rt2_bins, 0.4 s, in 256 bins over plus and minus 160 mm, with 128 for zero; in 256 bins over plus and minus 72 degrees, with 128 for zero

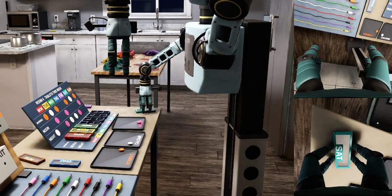R 261 -535 15, -1 0 -100, -14 99 0, 40, tips 19 -28 131, 19 28 131, -19 28 131, -19 -30 131. L 358 311 400, 0 0 -100, 0 -100 0, 112, tips 19 66 131, 19 -66 131, -19 -66 131, -19 66 131. Base. Camera 318 1277 572, -3 -96 -26, -100 4 -1

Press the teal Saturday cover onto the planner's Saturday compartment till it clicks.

0 129 128 138 128 128 127 208 128 136 125 128 116 124 128 116 124 128 140 124 128 128 128 128 128 128 0 128 128 128 128 128 128 128 128 128 128 128 128 128 128 128
